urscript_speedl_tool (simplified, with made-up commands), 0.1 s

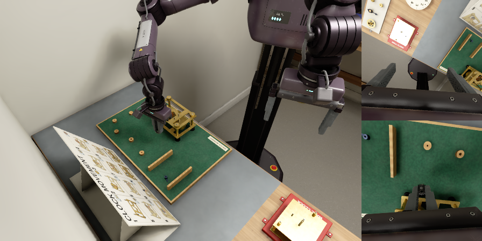R -101 710 652, 0 100 -1, -82 0 58, 13. L 257 404 391, 0 100 0, -92 0 38, 110. Base. Camera 811, -1 71 70, 100 2 0

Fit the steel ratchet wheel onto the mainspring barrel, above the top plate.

right: speedl(in_tool([-0.133, -0.047, -0.096, -0.04, -0.04, -0.67]), a=5)
right: rq_move(255)
left: speedl(in_tool([0.000, 0.000, 0.000, 0.00, 0.00, 0.00]), a=5)
left: rq_move(0)
set_base([0.000, 0.000, 0.00])
